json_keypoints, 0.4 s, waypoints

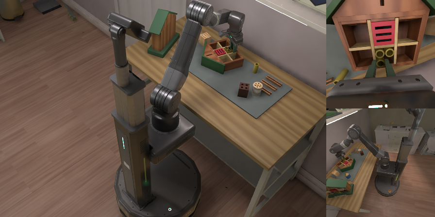R 678 78 87, 13 3 -99, 35 93 7, 24. Base. Camera -717 -841 1387, 44 49 -75, 74 -67 0
{"arm": {"points": [662.8, 74.4, 205.5, 670.5, 57.4, 85.0, 685.8, 98.4, 88.1]}, "base": [0.0, 0.0, 0.000]}

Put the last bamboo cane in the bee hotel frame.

{"arm": {"points": [662.7, 74.3, 205.5, 668.0, 50.3, 84.4, 688.5, 105.4, 88.7]}, "base": [-0.1, -0.1, 0.000]}
